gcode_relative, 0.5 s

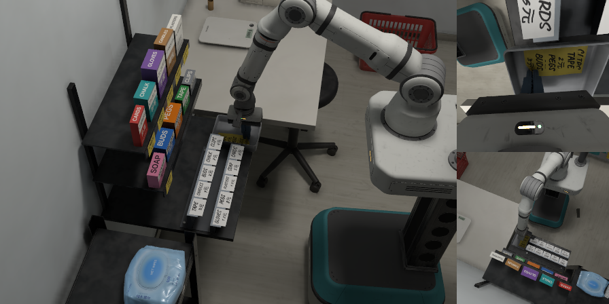R 544 -109 1, -8 0 -100, 99 -12 -8, 1. Camera 487 1201 1446, 6 -65 -76, -100 -9 0

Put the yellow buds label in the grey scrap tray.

G91 G1 X-7.3 Y0.9 Z0.0 A0.1 B0.2 C0.0 S22.0
